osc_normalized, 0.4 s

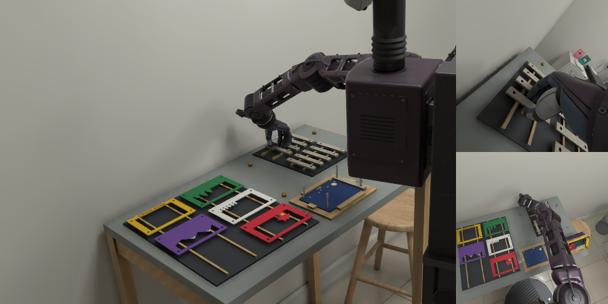R 555 -437 28, 5 -1 -100, -30 -96 0, 21, tips 12 22 105, 17 56 106, 3 56 106, -11 57 103, -24 59 92. Base. Camera -286 1098 834, 51 -75 -42, -85 -51 -11

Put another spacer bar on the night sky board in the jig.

[-0.001, 0.000, -0.025, -0.006, 0.001, -0.004, 0.46, 0.000, 0.000, 0.000, 0.000, 0.000, 0.000, 0.000, 0.000, 0.000, 0.000, 0.000, 0.000, 0.000, 0.000, 0.000, 0.000, 0.000, 0.000]
